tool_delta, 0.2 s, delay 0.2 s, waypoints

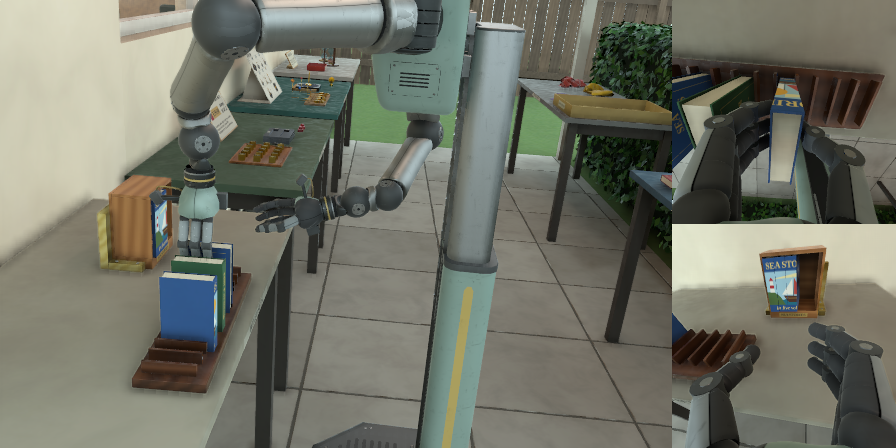R -142 574 1522, -96 26 -10, -10 1 100, 56, tips 0 -37 145, 23 36 147, 0 36 147, -23 36 147. L -237 539 1233, 1 100 -1, 5 1 100, 22, tips 0 21 144, 23 -18 146, 0 -18 147, -23 -19 146. Base. Camera 682, 2 35 94, 100 -6 0

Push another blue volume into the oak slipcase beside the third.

R500500500500500500499t500500500i500500500m500500500r500500500 L500502452500500501486t500472486i500515494m500516494r500515494 B500500500
